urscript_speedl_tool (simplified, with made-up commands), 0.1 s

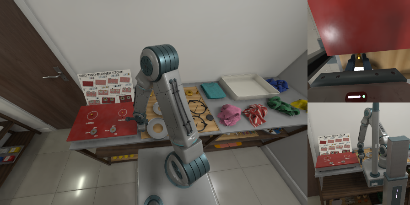R -83 728 336, 0 100 0, -9 0 100, 22. Base. Camera 759, 0 78 63, 100 0 0

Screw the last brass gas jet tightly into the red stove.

speedl(in_tool([0.001, -0.001, 0.017, 0.00, 0.00, 0.00]), a=5)
rq_move(205)
set_base([0.000, 0.000, 0.00])
